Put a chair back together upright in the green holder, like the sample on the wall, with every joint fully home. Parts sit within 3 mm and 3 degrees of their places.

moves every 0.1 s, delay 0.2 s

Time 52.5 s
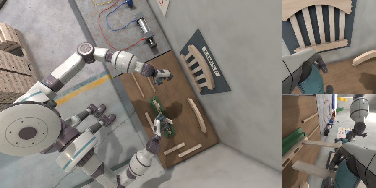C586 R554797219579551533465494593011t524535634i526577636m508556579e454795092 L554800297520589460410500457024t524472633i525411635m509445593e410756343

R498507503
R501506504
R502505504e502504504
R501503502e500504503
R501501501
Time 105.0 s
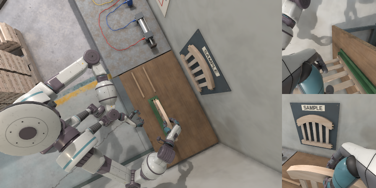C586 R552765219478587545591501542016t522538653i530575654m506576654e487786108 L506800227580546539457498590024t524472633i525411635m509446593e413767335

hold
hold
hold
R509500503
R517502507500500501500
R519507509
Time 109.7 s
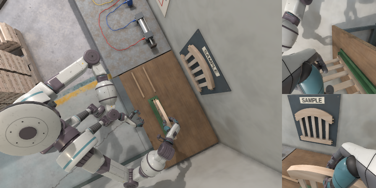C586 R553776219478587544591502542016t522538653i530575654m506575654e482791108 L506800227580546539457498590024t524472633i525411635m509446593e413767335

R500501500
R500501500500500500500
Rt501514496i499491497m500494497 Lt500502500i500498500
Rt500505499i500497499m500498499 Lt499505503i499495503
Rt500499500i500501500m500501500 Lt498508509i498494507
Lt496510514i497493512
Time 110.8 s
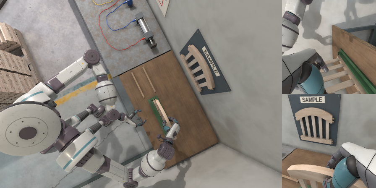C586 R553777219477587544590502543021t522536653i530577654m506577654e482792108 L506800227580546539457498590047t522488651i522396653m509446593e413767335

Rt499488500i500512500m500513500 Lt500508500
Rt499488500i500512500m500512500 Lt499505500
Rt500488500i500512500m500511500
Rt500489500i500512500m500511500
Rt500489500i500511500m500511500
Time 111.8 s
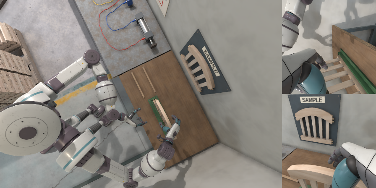C586 R553776219477587544590502543087t521504653i530611654m506611654e482792108 L506800227580545539457498590068t522502653i522382655m509446593e413767335

hold
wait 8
R500498500
R500490500
R500481500
R503475500
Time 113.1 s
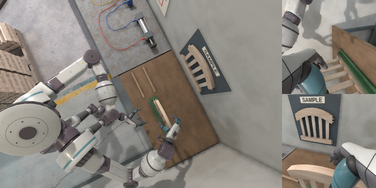C586 R553776219477587544590502543100t521498653i530618655m506618654e482792108 L506800227580546539457498590068t522502653i522382655m509446593e413767335

R504472497
R496468487
R484467476
R473468470
R468471469
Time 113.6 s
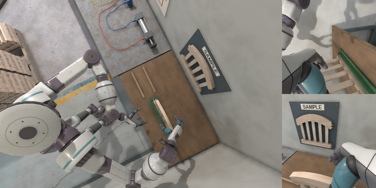C586 R553763217478587544590501543100t521498653i530618655m506618654e487785107 L506800227580546539457498590068t522502653i522382655m509446593e413767335

R469476473
R473482478
R480487483
R486491488
R492495493
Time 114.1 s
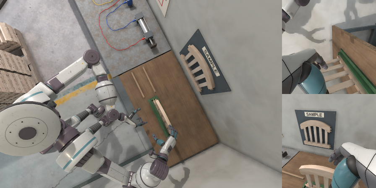C586 R538749203478587545591500542100t521498653i530618654m506618654e482788105 L506800227580545539457498590068t522502653i522382655m509446593e413767335

hold
hold
hold
hold
hold
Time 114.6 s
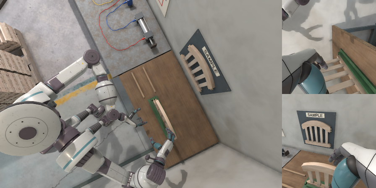C586 R534746199478587545590501543100t521498653i530618654m506618654e482788104 L506800227580545539457498590068t522502653i522382655m509446593e413767335

hold
hold
hold
hold
hold
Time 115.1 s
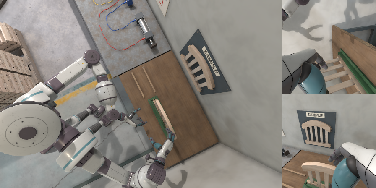C586 R534746199477587544590502543100t521498653i530618654m506618654e482788104 L506800227580545539457498590068t522502653i522382655m509446593e413767335

hold
hold
hold
hold
hold
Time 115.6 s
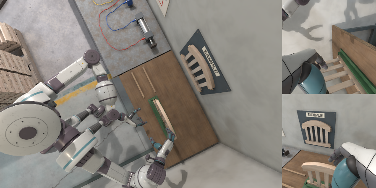C586 R534746200477587544590502543100t521498653i530618654m506618654e482788104 L506800227580545539457498590068t522502653i522382655m509446593e413767335

done
